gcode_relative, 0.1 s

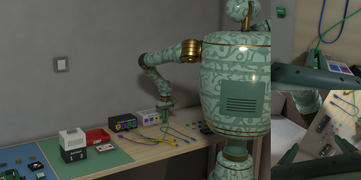R 344 55 366, 0 0 -100, 0 100 0, 110. L 384 431 48, 0 0 -100, -70 71 0, 10. Base. Camera -1538 72 812, 92 27 -28, 27 -96 -1

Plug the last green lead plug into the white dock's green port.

T2 G91 G1 X0.0 Y0.0 Z0.0 A0.0 B0.0 C0.0 S0.0
